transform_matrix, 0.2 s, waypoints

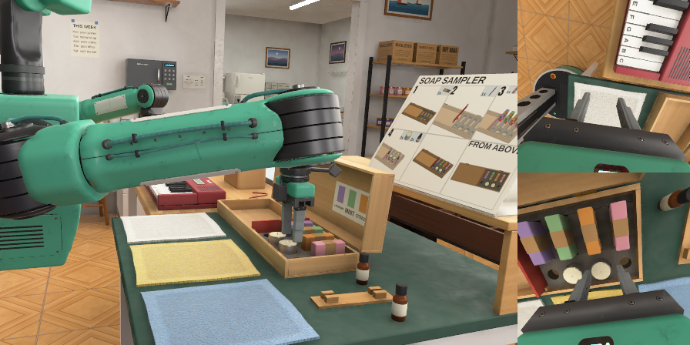R 588 -71 71, 1 0 -100, -1 -100 0, 49. L 346 393 144, 0 0 -100, 100 -1 0, 51. Base. Camera 154 -957 379, 36 92 -17, 93 -36 5
right matrix: 1.000 -0.008 0.008 0.588 -0.008 -1.000 0.002 -0.071 0.008 -0.002 -1.000 0.071; gripper: 0.049
left matrix: 0.014 1.000 0.004 0.346 1.000 -0.014 -0.002 0.393 -0.002 0.004 -1.000 0.144; gripper: 0.051
base: 0.000 0.000 0.000

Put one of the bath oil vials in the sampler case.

right matrix: 1.000 -0.008 0.006 0.597 -0.008 -1.000 0.001 -0.100 0.006 -0.001 -1.000 0.087; gripper: 0.044
left matrix: 0.014 1.000 0.004 0.346 1.000 -0.014 -0.002 0.393 -0.002 0.004 -1.000 0.145
